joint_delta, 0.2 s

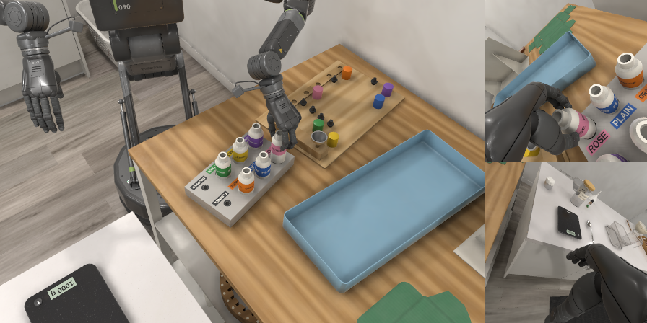R joints 119 51 -105 106 -102 71 -122, 519 -220 316, 0 0 -100, 100 0 0, 96, tips 15 -12 123, 21 106 124, 4 106 125, -13 107 122, -28 104 102. L joints 83 56 -91 95 49 -67 71, 562 341 124, 0 1 -100, -92 -38 0, 38, tips 15 -20 124, 24 -72 125, 7 -73 125, -10 -43 56, -22 -41 51. Torso joints 314. Base. Camera 1396 43 1081, -62 14 -77, 22 98 0

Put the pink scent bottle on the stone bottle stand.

L481495496492483516512485t501482496i499509498m500509497r500500500l500500500 B500500500
